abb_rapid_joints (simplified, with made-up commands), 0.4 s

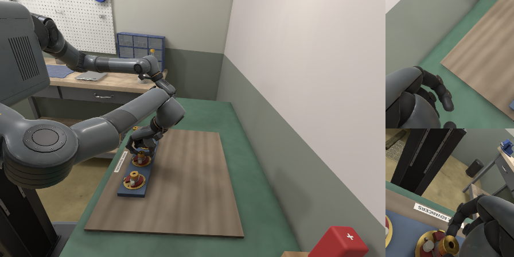R joints 58 21 -63 84 98 -93 -91, 433 49 55, -1 0 -100, -94 34 1, 11, tips 17 27 108, 25 63 109, 6 45 64, -14 43 57. L joints -11 59 2 119 56 -60 4, 499 386 109, 0 0 -100, -96 29 0, 5, tips 17 -31 107, 25 -62 109, 6 -43 74, -13 -40 67. Torso joints 743. Base. Camera 558 -513 512, 8 86 -51, 99 -4 10
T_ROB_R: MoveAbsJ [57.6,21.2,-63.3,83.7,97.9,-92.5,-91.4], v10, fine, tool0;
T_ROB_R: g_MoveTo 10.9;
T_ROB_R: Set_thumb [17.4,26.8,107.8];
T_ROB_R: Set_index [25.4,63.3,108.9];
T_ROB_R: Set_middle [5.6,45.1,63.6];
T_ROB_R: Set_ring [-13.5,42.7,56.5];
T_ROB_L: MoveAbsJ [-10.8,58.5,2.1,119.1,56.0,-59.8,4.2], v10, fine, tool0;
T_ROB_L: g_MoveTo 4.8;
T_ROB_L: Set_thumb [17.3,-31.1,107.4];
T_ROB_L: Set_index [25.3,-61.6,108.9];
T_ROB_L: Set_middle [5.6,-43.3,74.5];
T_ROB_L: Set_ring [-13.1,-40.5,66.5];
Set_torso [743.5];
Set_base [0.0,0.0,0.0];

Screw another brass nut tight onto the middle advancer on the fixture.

T_ROB_R: MoveAbsJ [49.8,30.7,-60.3,96.7,92.5,-75.5,-65.6], v150, fine, tool0;
T_ROB_R: g_MoveTo 0.0;
T_ROB_R: Set_thumb [18.4,32.8,105.8];
T_ROB_R: Set_index [24.9,56.9,105.9];
T_ROB_R: Set_middle [5.6,45.1,63.5];
T_ROB_R: Set_ring [-13.4,42.7,56.5];
T_ROB_L: MoveAbsJ [-10.9,58.5,2.1,119.2,55.9,-59.8,4.3], v10, fine, tool0;
T_ROB_L: g_MoveTo 5.0;
T_ROB_L: Set_thumb [17.3,-30.6,107.9];
T_ROB_L: Set_index [25.0,-61.5,108.8];
T_ROB_L: Set_middle [5.6,-43.3,74.6];
T_ROB_L: Set_ring [-13.2,-40.4,66.6];
Set_base [-0.1,0.0,0.0];
